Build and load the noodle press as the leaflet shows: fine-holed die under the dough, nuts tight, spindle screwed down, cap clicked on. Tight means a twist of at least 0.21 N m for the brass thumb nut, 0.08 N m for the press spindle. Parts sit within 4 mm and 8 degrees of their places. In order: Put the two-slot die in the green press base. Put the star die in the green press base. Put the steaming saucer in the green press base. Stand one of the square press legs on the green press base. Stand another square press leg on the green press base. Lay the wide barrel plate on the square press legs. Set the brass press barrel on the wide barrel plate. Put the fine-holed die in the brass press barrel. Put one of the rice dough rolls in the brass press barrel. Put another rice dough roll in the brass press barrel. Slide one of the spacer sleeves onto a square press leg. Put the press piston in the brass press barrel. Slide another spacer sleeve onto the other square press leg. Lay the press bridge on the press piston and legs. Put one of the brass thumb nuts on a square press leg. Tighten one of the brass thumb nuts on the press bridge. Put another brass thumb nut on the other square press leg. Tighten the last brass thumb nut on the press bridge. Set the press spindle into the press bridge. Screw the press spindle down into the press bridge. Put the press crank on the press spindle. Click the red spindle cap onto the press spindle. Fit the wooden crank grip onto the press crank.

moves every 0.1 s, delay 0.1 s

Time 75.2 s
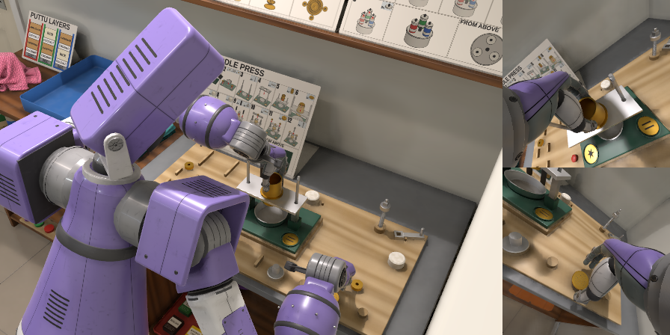C541 R552763438500600499552501585063t515508625i523586625m506586625r490540566e508727351 L518732503499600499448499415044t515484624i525425625m507424625r490457556e437677516

R500502500501500499500t500502500i500497500m500497500
R500505500502500499500t500504500i500495500m500495500
R500509500t500504500
R500510500i500499500m500499500
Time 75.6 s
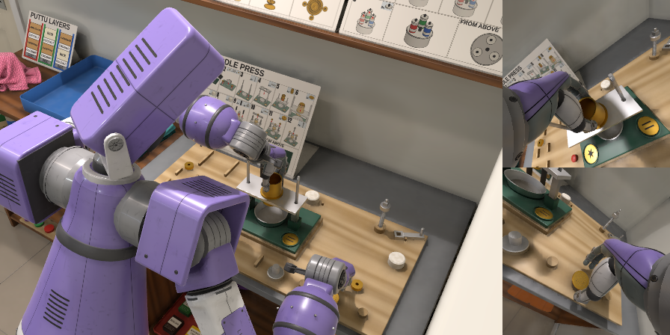C541 R552764438501600501552499585059t515509625i523583625m506583625r490540566e507727351 L518732503499600499448499415044t515484624i525425625m507424625r490457556e437677516

R500509500t500508499i500497500m500497499r500500498
R500506500t500501500i500499500m500499500r500499500
R500504500r500500501 Lt502480496i498510498
Ri500501500r500500501
